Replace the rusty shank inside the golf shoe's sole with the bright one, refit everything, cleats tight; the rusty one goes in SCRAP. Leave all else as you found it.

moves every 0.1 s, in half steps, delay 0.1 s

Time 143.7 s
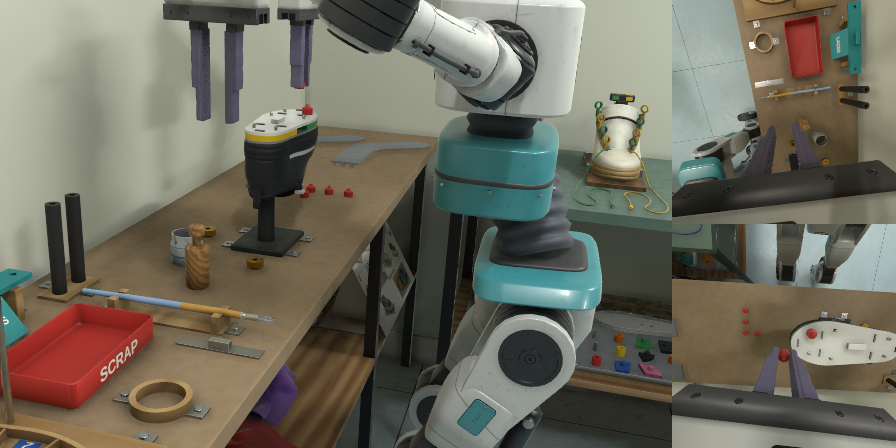C519 R483556626499600500456500410020e534507678 L461550500500600500404500526030e508508446

R536562568502608498500e562522549
R528582551502608498500e550528538
R519598537500610500500e537534528
R514608527500610500500e528542522
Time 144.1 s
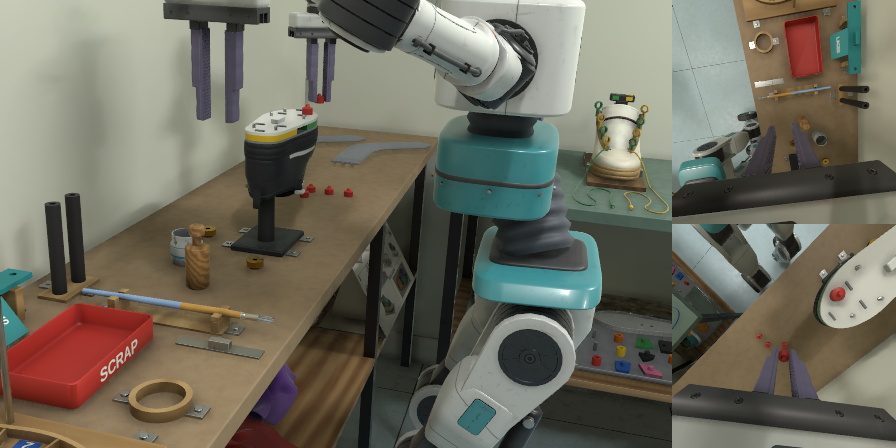C519 R492568641500600500405500470020e548512690 L461550500500600500404500526030e508508446

R511616520500610500500e518546516
R507620515500610500500e509550510
R505622511500608502500e503546505
R504620507500602502500
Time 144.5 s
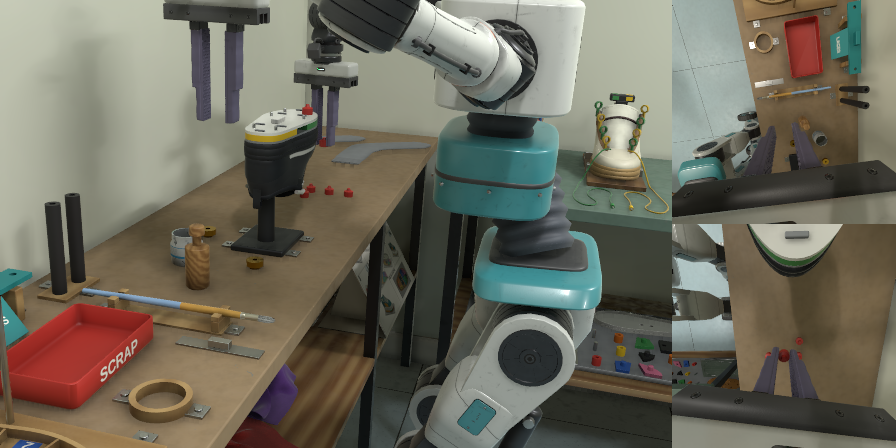C519 R494593646501600500414501550020e552522693 L461550500500600500404500526030e508508446

R503602503500584502500
R500578500500562502500
R498554500500534502500
R500536500500512500500
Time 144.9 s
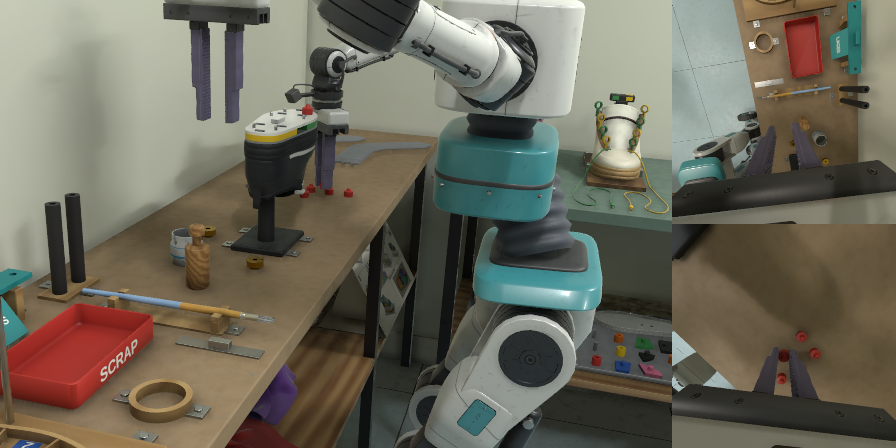C519 R495616647500600500460500592020e551531693 L461550500500600500404500526030e508508447

R500518500
hold
hold
hold
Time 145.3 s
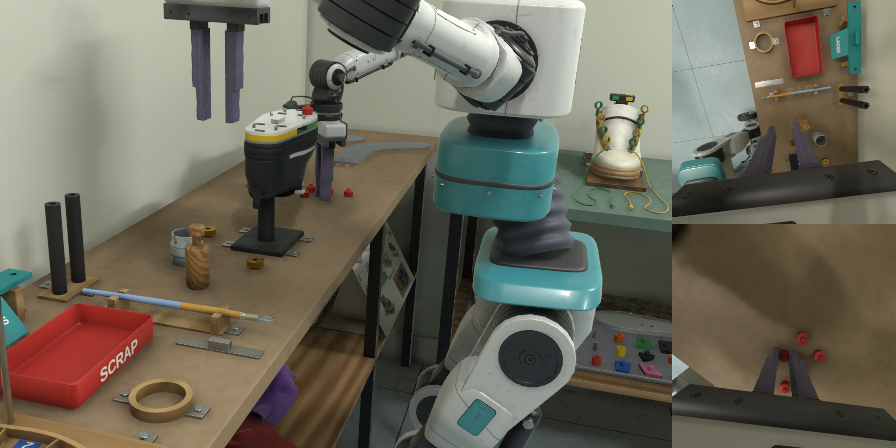C519 R495621647500600500465500594020e551533693 L461550500500600500404500526030e508508447

R500500500
hold
hold
hold
R500500500500500500510
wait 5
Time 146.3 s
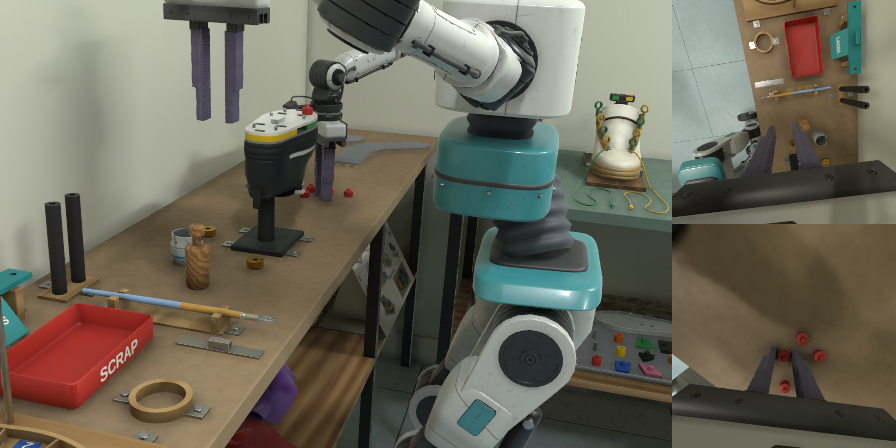C519 R495621647500600500465500594030e551533693 L461550500500600500404500526030e508508447

R500492500
R500474500
R500448500500508500500
R500422500500528500500
R499400496500550500500
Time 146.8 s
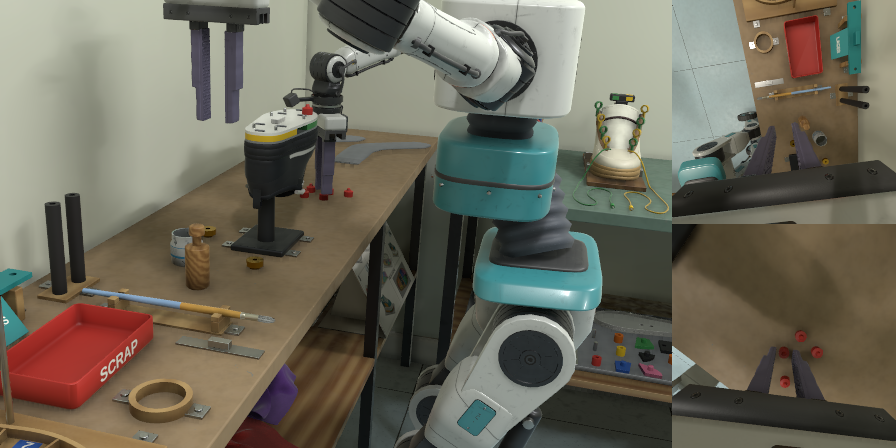C519 R495615647500600500468500595030e552531694 L461550500500600500404500526030e508508447

R499384494500564500500
R498374490500572498500e496444493
R496370484500576498500
R494372475500580498500
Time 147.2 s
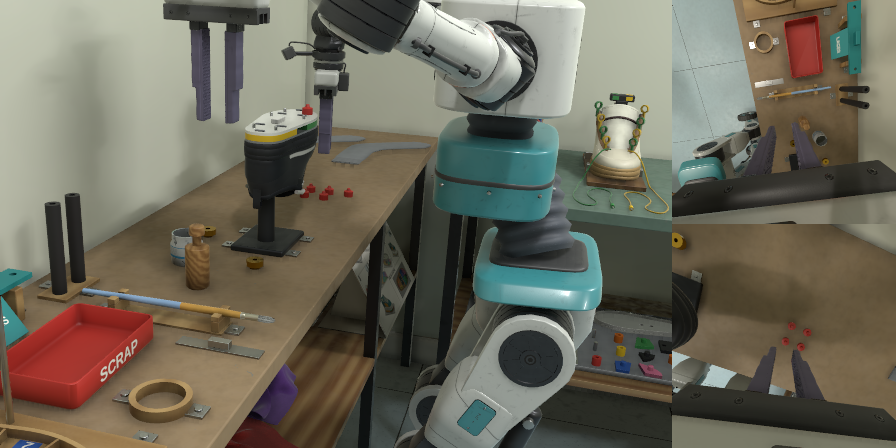C519 R495590646499600500512500599030e553521694 L461550500500600500404500526030e508508447

R493376461500586498500
R489390443502588498500
R482416422502586500500
R477448401500582500500
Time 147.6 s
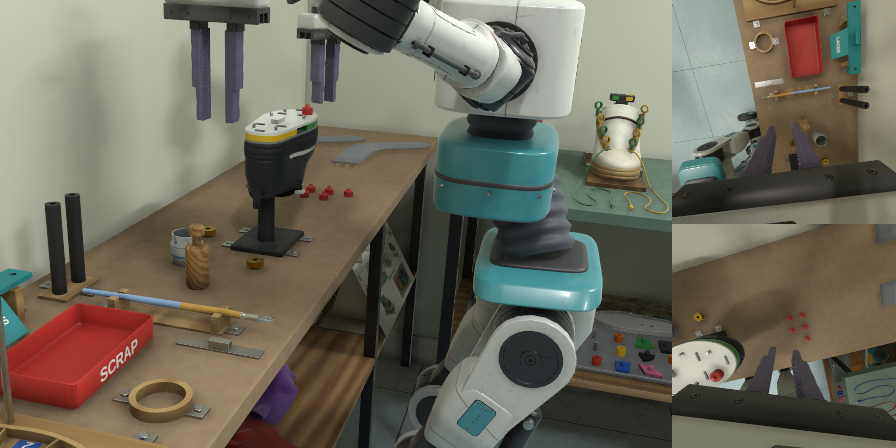C519 R493563638500600500568500573030e547508688 L461550500500600500404500526030e508508447

R476480386500576500500e435450429
R477502388500568500500
R480512412498554500500
R487516443498538500500
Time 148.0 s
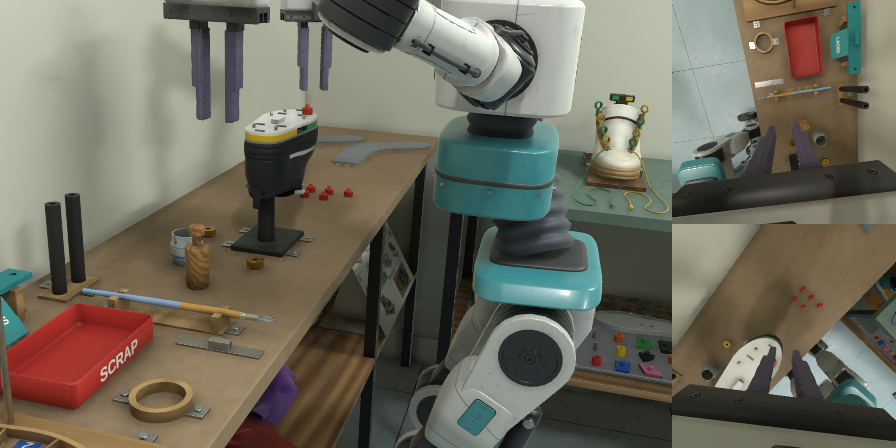C519 R488557614500600501597500525030e534498673 L461550499500600500404500526030e508508447

R494510475498518500500
hold
hold
hold
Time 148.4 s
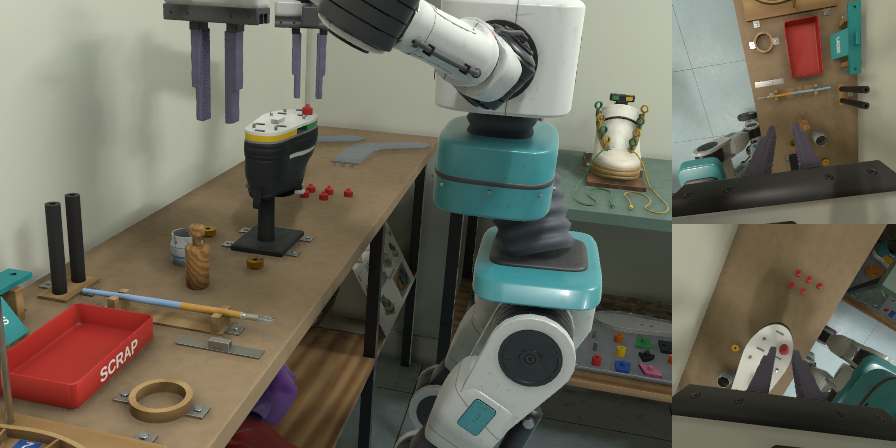C519 R487559607500600500600500508030e530497668 L461550500500600500404500526030e508508446

R500500500500500500500
R500510500
R500536502
R500548502500500500471
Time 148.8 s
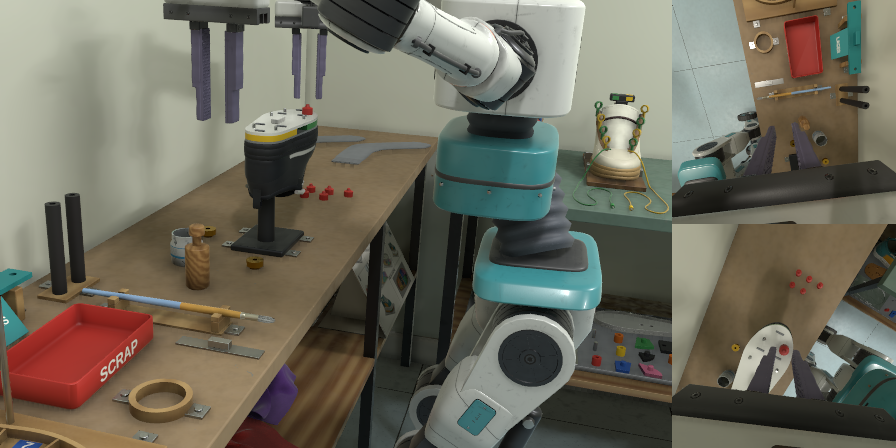C519 R487559607500600500600500508030e530497668 L461550500500600500404500526030e508508446

R498528502
hold
R500500500
hold
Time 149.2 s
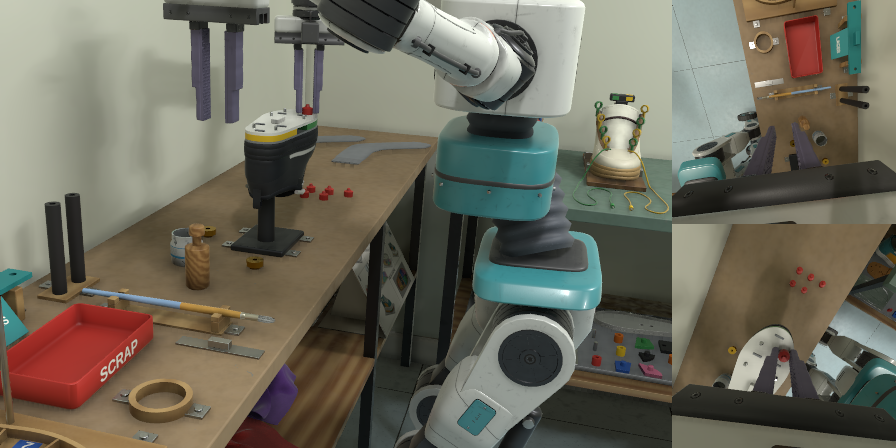C519 R487566607500600500600500508020e529500669 L461550500500600500404500526030e508508446

hold
R500500500500482500500
R500500500500436500500
R500500500500396500500
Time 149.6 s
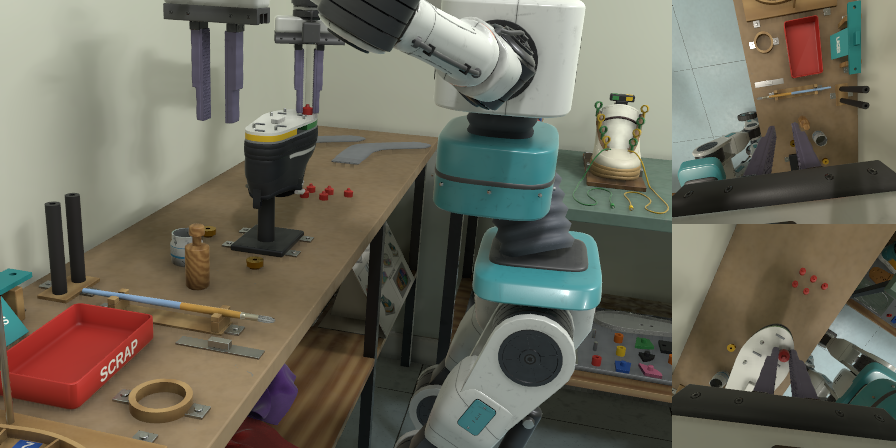C519 R487566607500600500598500519020e529500669 L461550500500600500404500526030e508508446

R500500500500382500500
R500500500498382500500
R500500500498382500500e497516503
R502500500500380500500
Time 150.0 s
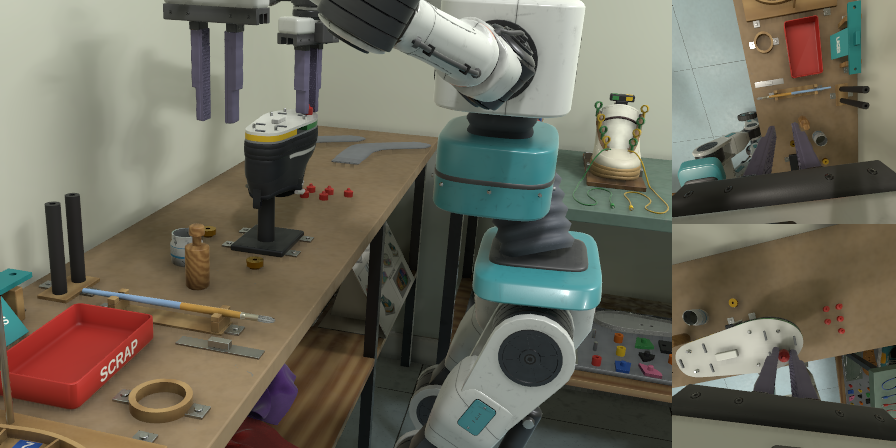C519 R486566607500600500549500587020e527505670 L461550499500600500404500526030e508508446

R502500500500380500500
R502500502500380500500
R502500502500380500500
R502500502500380500500
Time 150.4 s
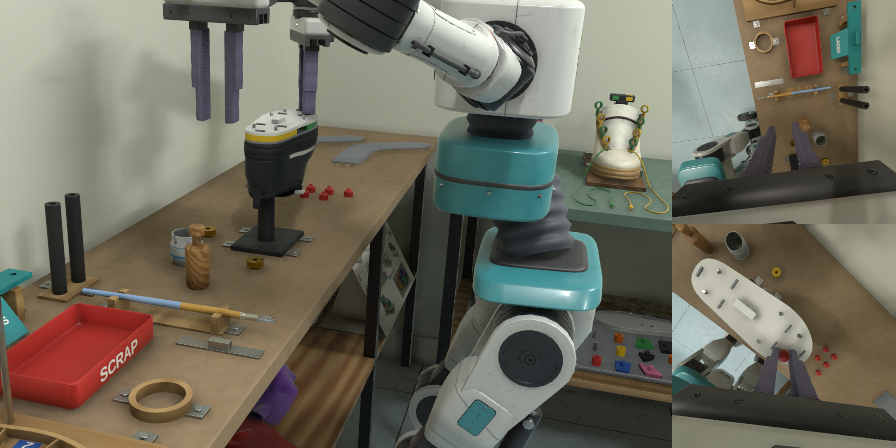C519 R486566607500600500462500592020e526509670 L461550499500600500404500526030e508508447

R500500502500380500500
R500500502500380500500e496510499
R501500504502382500500
R501500504502382500500
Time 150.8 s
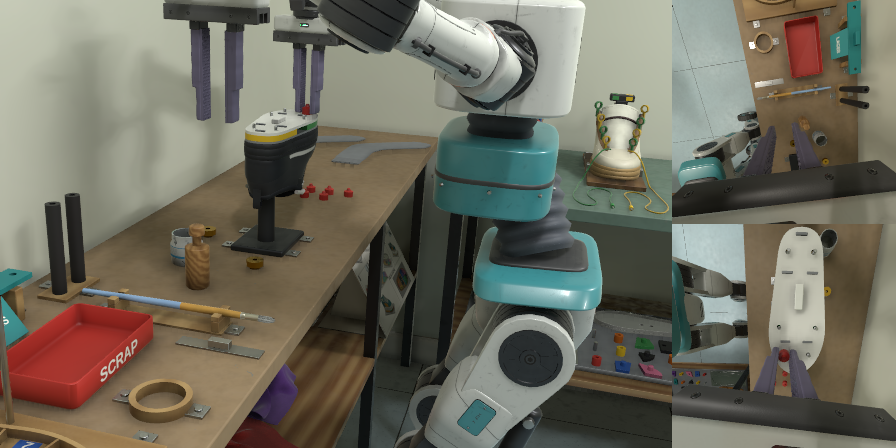C519 R486566607500600500404500527020e525513670 L461550499500600500404500526030e508508446

R501500504500380500500e502498502
R499500504500380500500e504488501
R499500504502382500500
R498500502502382502500
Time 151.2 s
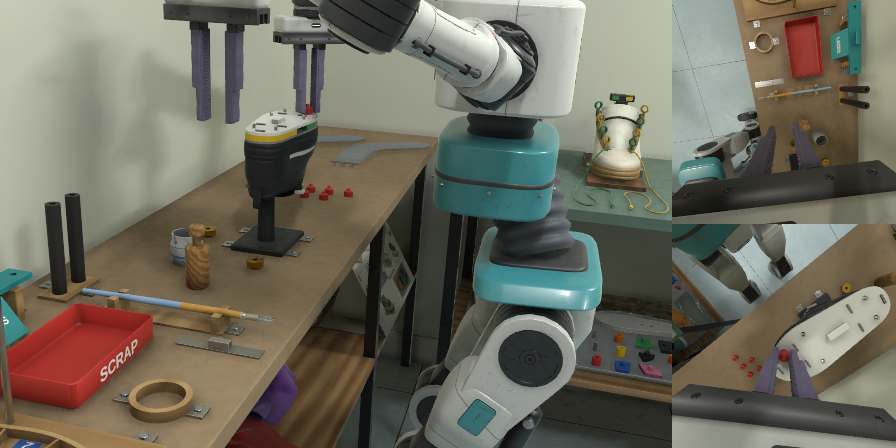C519 R487566607500600499419500442020e525513670 L461550499500600500404500526030e508508446

R498500502500380500500e502492500
R498500502500380500500
R497500503500382502500
R497500503500400502510e498510500
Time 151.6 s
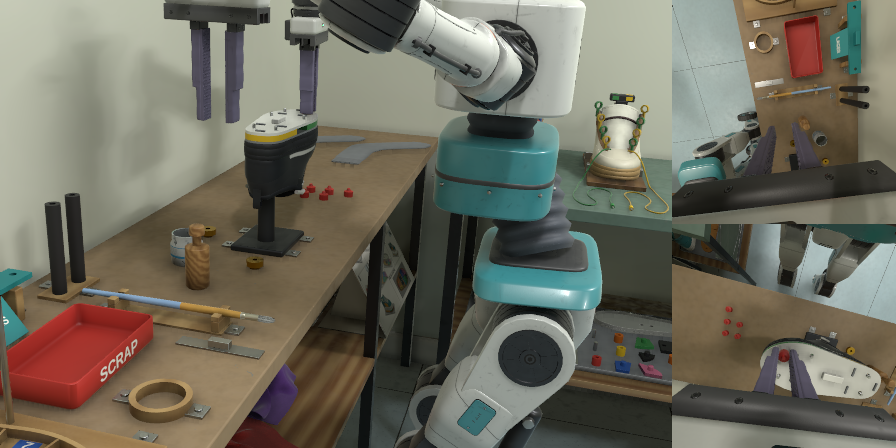C519 R487566607500600500495500400020e524513670 L461550499500600500404500526030e508508446

R496500501500444502500
hold
hold
hold
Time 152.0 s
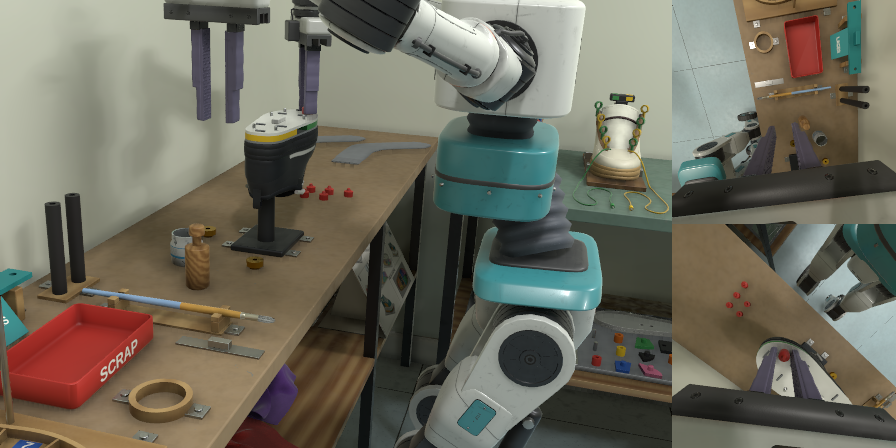C519 R486566607500600500530500405030e524515670 L461550500500600500404500526030e508508446

hold
R502500500500520500500
R502500500500564500500
R500500500500602500500
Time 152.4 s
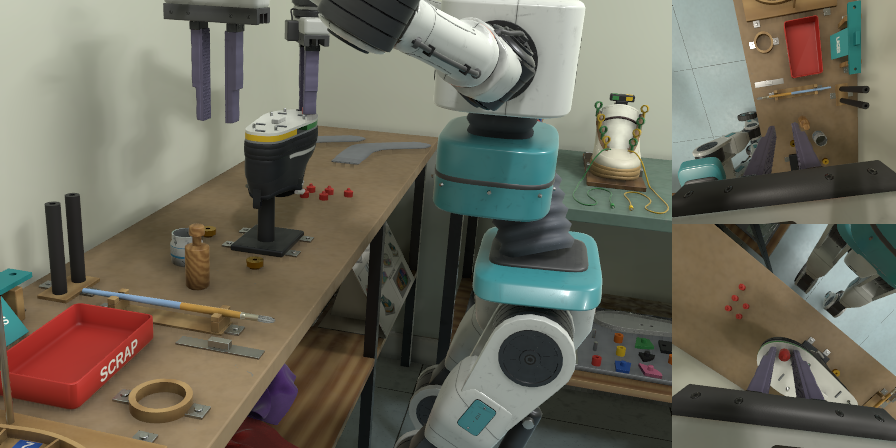C519 R487566607500600500518500402030e524515670 L461550500500600500404500526030e508508446

R500500500500618500500e506480501
R500500500500620500500
R500498500500620500500
R500498500500620500500
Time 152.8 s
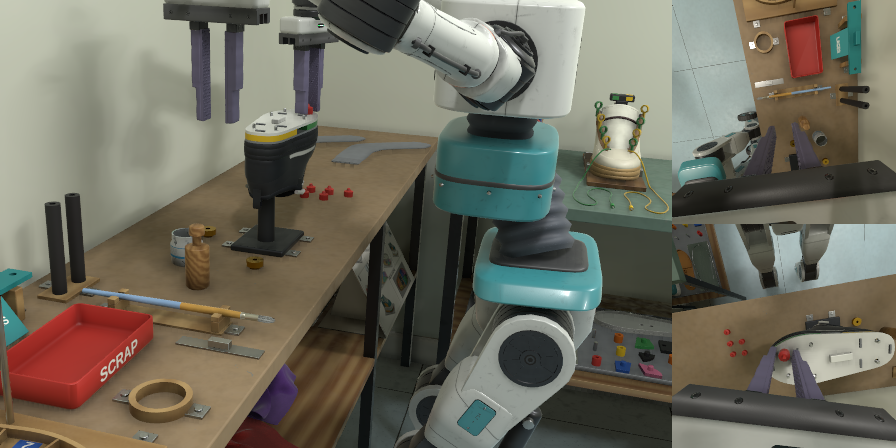C519 R487566607500600500436500423030e525511670 L461550500500600500404500526030e508508447

R500500500500618500500e506480499
R500500500498618500500
R500500500498620500500
R500500500500620500500
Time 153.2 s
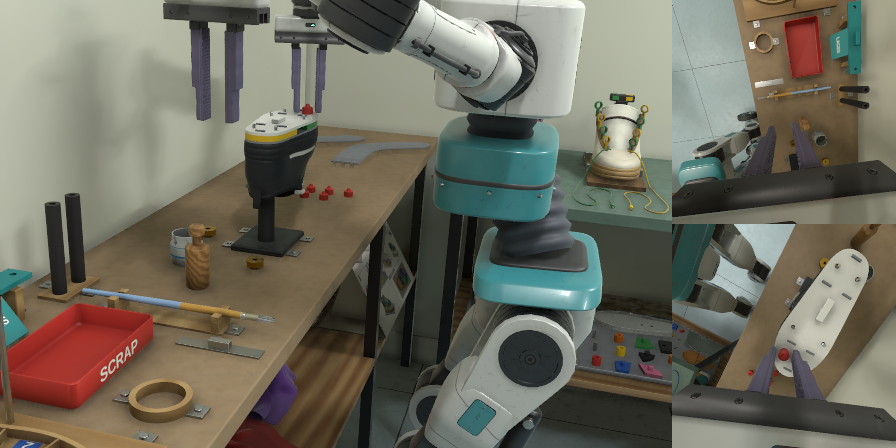C519 R486565607500600500400500502030e526507670 L461550500500600500404500526030e508508447

R500500500500620500500e507476496
R500500500500620500500
R500500500500618500500
R500500500500618500500
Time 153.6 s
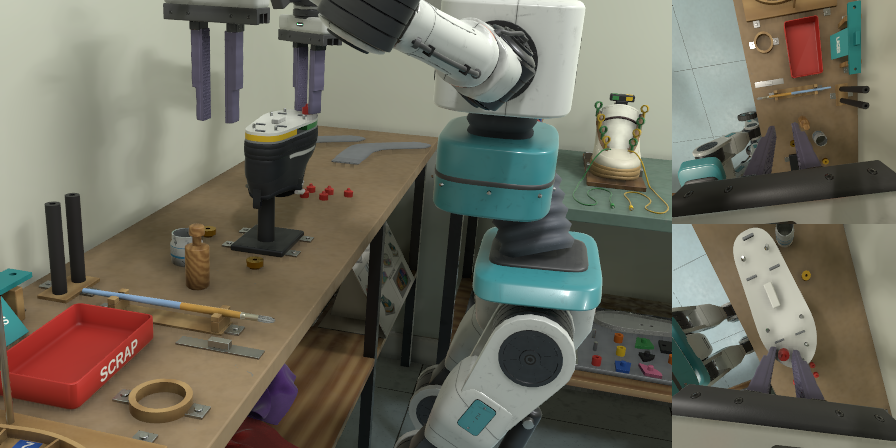C519 R487566607500600500439500579030e528503670 L461550500500600500404500526030e508508447

R500500500500620500500e509472494
R500500500500620500500
R500500500500618500500
R500500500502618500500
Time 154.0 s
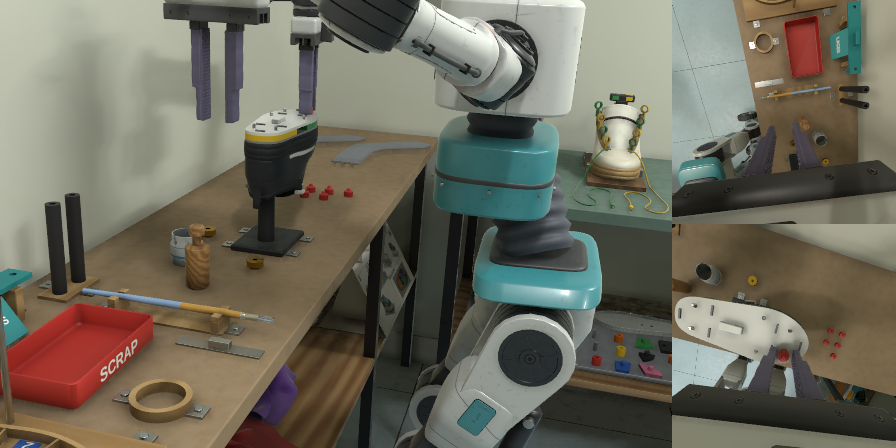C519 R486566607500600500524500597030e530498669 L461550500500600500404500526030e508508446

R500500500502620500500
R500500500500620500500e514468489
R500500500500620500500
R500498500500600500500
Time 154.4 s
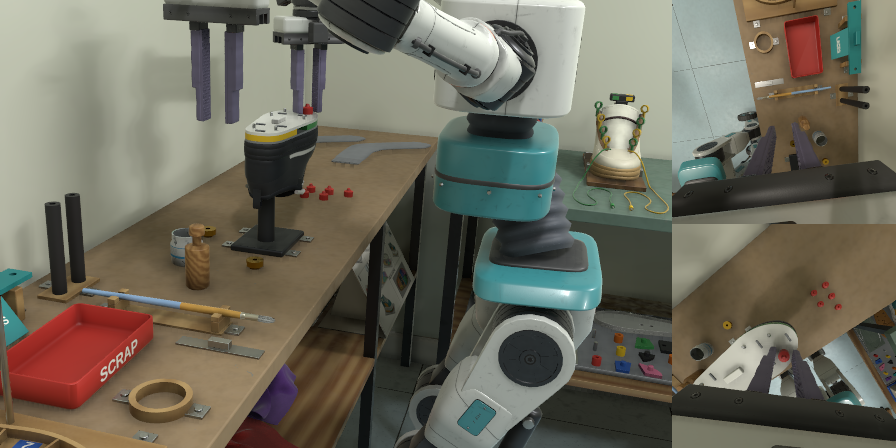C519 R486566607500600500591500542030e532492667 L461550500500600500404500526030e508508446

R500498500500554500500
R500500500500516500500
hold
hold
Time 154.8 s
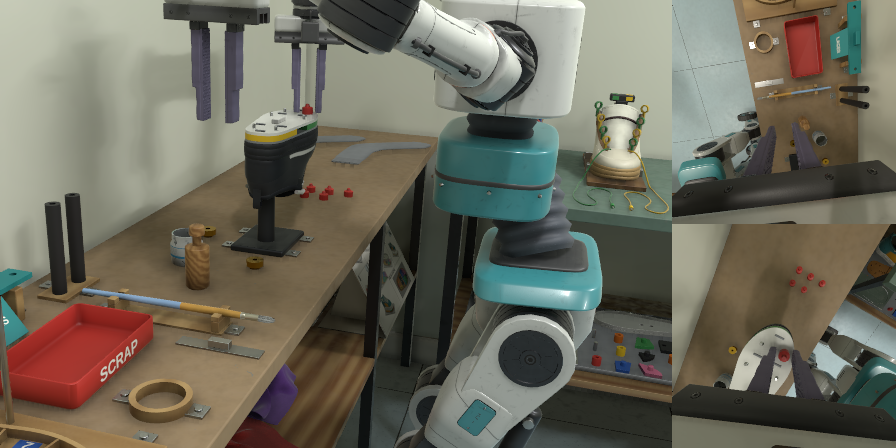C519 R486566607500600500600500507030e533489665 L461550500500600500404500526030e508508447

R500500500500500500471
hold
hold
hold
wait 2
